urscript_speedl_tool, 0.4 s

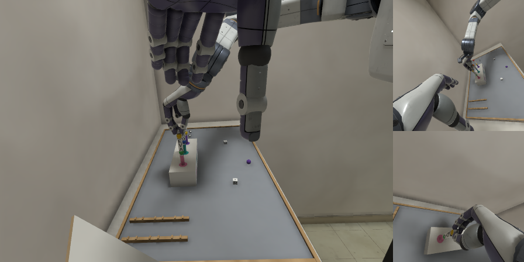R -66 219 535, 0 100 -2, -87 1 49, 2, tips 14 38 124, 24 57 126, 6 53 125, -10 43 56, -22 42 51. L 16 45 198, -11 97 23, 39 26 -88, 96, tips 15 12 123, 21 -106 124, 4 -106 125, -13 -107 122, -28 -104 102. Base. Camera 408, -3 39 92, 100 7 0

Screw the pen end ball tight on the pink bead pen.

speedl(in_tool([0.003, 0.000, 0.000, -0.01, 0.00, 2.03]), a=5) # right
rq_move(255) # right
set_thumb([0.000, 0.000, 0.000]) # right
set_index([0.000, 0.000, 0.000]) # right
set_middle([0.000, 0.000, 0.000]) # right
set_ring([0.000, 0.000, 0.000]) # right
set_little([0.000, 0.000, 0.000]) # right
speedl(in_tool([0.000, 0.000, 0.000, 0.00, 0.00, 0.00]), a=5) # left
rq_move(0) # left
set_thumb([0.000, 0.000, 0.000]) # left
set_index([0.000, 0.000, 0.000]) # left
set_middle([0.000, 0.000, 0.000]) # left
set_ring([0.000, 0.000, 0.000]) # left
set_little([0.000, 0.000, 0.000]) # left
set_base([0.000, 0.000, 0.000])
